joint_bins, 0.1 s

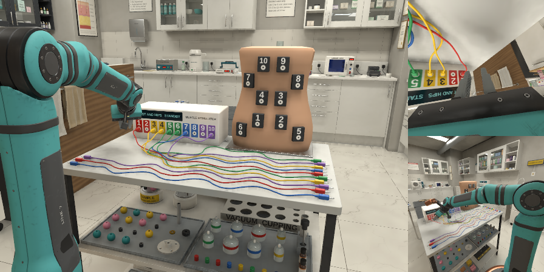R joints 12 -5 113 34 35 -48, 733 -66 104, 69 18 -70, -26 97 0, 24. Camera -531 -265 411, 96 -10 -27, -10 -100 0

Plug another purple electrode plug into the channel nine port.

128 127 130 136 137 109 55
